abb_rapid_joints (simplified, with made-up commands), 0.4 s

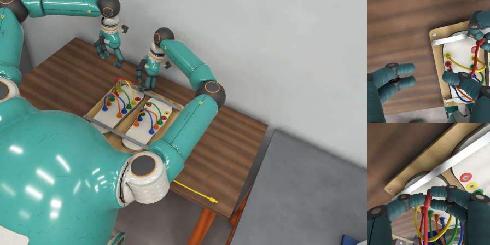R joints 123 38 -79 73 -66 85 7, 535 33 846, -21 22 -95, -60 -80 -5, 7, tips 0 -14 130, 12 10 130, -12 10 131. L joints 128 67 -77 101 -74 95 -43, 517 158 919, 0 0 -100, -27 -96 0, 40, tips 0 29 130, 12 -28 131, -12 -28 131. Torso joints 329. Base. Camera -280 -398 1752, 62 17 -76, 43 -89 15
T_ROB_R: MoveAbsJ [123.5,38.4,-78.8,73.4,-66.4,84.6,7.5], v10, fine, tool0;
T_ROB_R: g_MoveTo 6.7;
T_ROB_R: Set_thumb [0.0,-14.1,130.0];
T_ROB_R: Set_index [11.5,9.8,130.3];
T_ROB_R: Set_middle [-11.5,9.6,130.6];
T_ROB_L: MoveAbsJ [128.2,67.3,-77.0,100.9,-74.0,94.8,-42.8], v10, fine, tool0;
T_ROB_L: g_MoveTo 40.3;
T_ROB_L: Set_thumb [0.0,29.3,129.5];
T_ROB_L: Set_index [11.5,-28.1,130.5];
T_ROB_L: Set_middle [-11.5,-28.1,130.6];
Set_torso [329.4];
Set_base [0.0,0.0,0.0];

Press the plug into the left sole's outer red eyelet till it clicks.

T_ROB_R: MoveAbsJ [123.6,38.5,-78.8,73.4,-66.5,84.6,7.3], v10, fine, tool0;
T_ROB_R: g_MoveTo 28.3;
T_ROB_R: Set_thumb [0.0,-26.8,130.0];
T_ROB_R: Set_index [11.5,23.5,130.3];
T_ROB_R: Set_middle [-11.5,23.8,130.6];
T_ROB_L: g_MoveTo 42.0;
T_ROB_L: Set_thumb [0.0,30.1,129.5];
T_ROB_L: Set_index [11.5,-29.0,130.4];
T_ROB_L: Set_middle [-11.5,-28.8,130.5];
Set_base [-0.1,-0.1,0.0];
